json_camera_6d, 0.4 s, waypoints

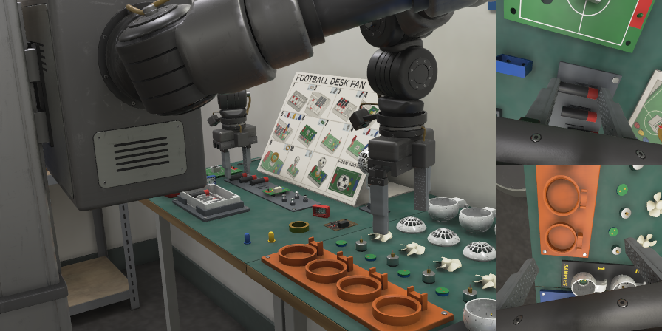R 227 71 927, 6 97 25, 67 -23 70, 110. L -29 17 1689, 7 96 26, 86 -19 47, 49. Base. Camera 469, -6 -97 -25
{"right": {"position": [0.227, 0.071, 0.927], "rotation": [-0.738, -0.124, 0.664, 0.672, -0.227, 0.705], "gripper": 0.110}, "left": {"position": [-0.029, 0.017, 1.689], "rotation": [-0.503, -0.190, 0.843, 0.862, -0.187, 0.472], "gripper": 0.049}, "base": [0.000, 0.000, 0.000]}

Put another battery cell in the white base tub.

{"right": {"position": [0.227, 0.071, 0.926], "rotation": [-0.744, -0.127, 0.656, 0.666, -0.232, 0.709], "gripper": 0.110}, "left": {"position": [-0.033, -0.008, 1.677], "rotation": [-0.418, -0.209, 0.884, 0.907, -0.160, 0.391], "gripper": 0.042}, "base": [0.000, 0.000, 0.000]}
